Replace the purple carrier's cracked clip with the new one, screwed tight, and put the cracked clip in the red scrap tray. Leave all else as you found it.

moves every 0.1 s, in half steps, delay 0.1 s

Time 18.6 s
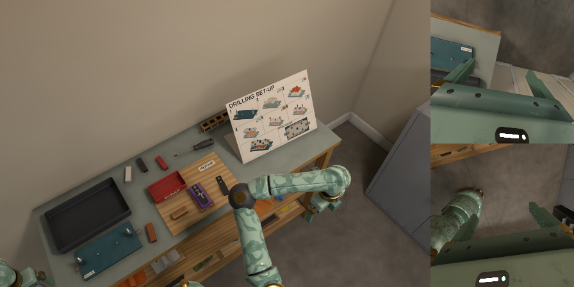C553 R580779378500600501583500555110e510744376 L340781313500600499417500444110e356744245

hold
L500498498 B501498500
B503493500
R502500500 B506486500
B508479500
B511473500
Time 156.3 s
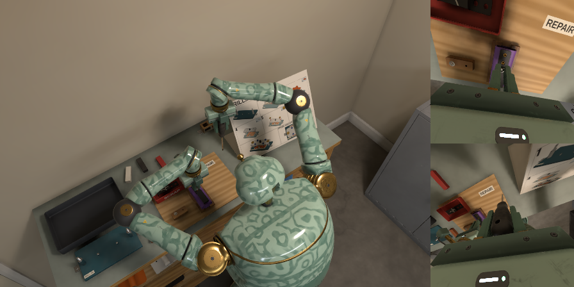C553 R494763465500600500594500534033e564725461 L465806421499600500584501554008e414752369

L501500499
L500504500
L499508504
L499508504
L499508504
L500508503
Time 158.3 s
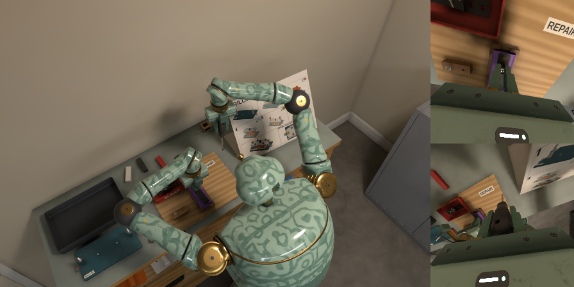C553 R494763465500600500594500534033e564725461 L464810422499600500584501554008e414754370

L501506499
L501508499
L501506499
L501506499
hold
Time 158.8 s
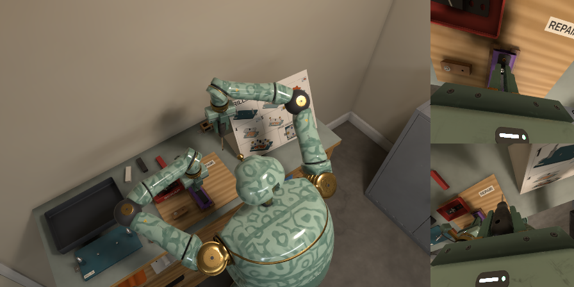C553 R494763465500600500594500534033e564725461 L464811422499600500584501554008e414755370

hold
hold
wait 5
L500498500500500500513
hold
hold
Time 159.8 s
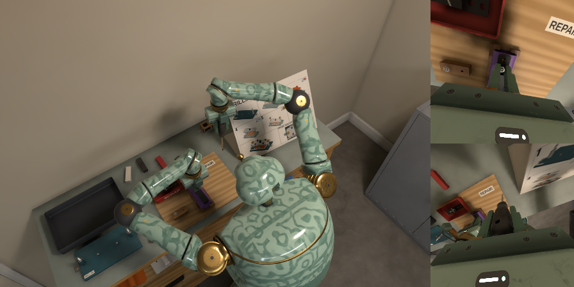C553 R494763465500600500594500534033e564725461 L464811422500600500584501554021e414755370

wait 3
L499496496
L494484491
L483478477
L461486451
L440494430
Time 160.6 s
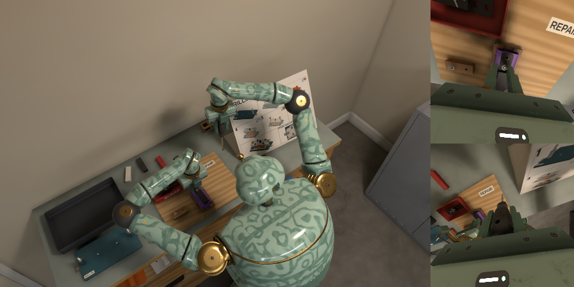C553 R494763465500600500594500534033e564725461 L462809420500600500584501554021e413754367

L432498421
L435500424
L444504434
L458508449
L478514471
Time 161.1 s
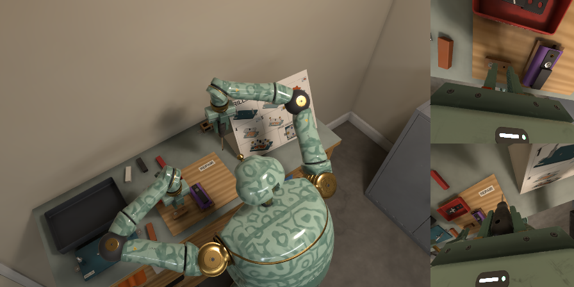C553 R494763465500600500594500534033e564725461 L446808401500600500584500554021e406757340

L490516490
hold
L501502499
L501500499501500501500
hold
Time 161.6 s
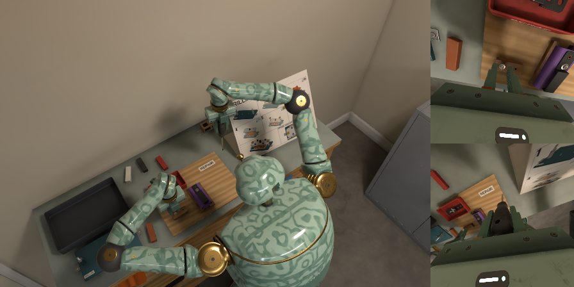C553 R494763465500600500594500534033e564725461 L442811397500600500584500554021e405760335

hold
L501498499500500500496
hold
L500498500500500500496
hold
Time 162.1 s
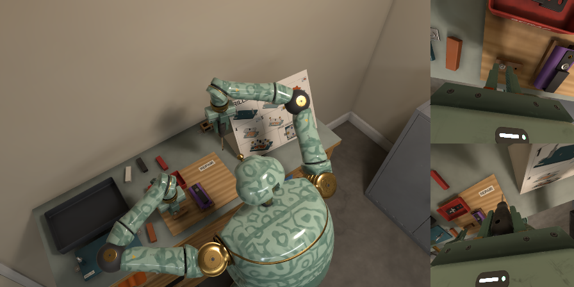C553 R494763465500600500594500534033e564725461 L443811397499600500584500554017e405760335

hold
L501504499
L503510500
L503514500
L501514499500500500503
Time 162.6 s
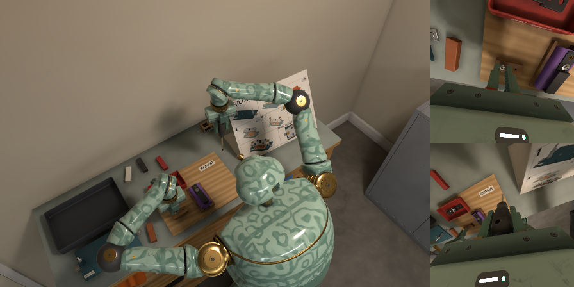C553 R494763465500600500594500534033e564725461 L443812397499600500584500554013e405760335

L501510499
L501506499500500500496
hold
hold
hold
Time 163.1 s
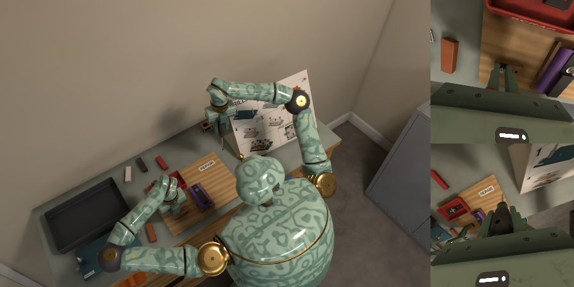C553 R494763465500600500594500534033e564725461 L443815397499600500584500554012e405761335

hold
hold
L500500500
L500502500500500500503
hold
L501500499500500500495
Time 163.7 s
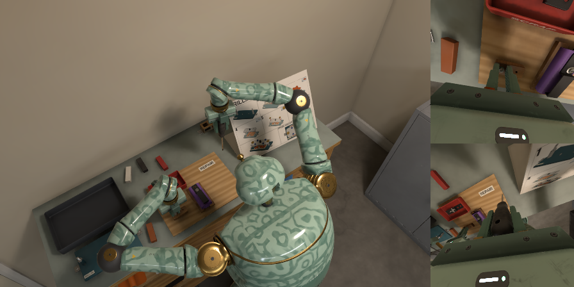C553 R494763465500600500594500534033e564725461 L443815397499600500584500554015e405761335

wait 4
L501500499500500500497
hold
hold
hold
L501496499
L501488499
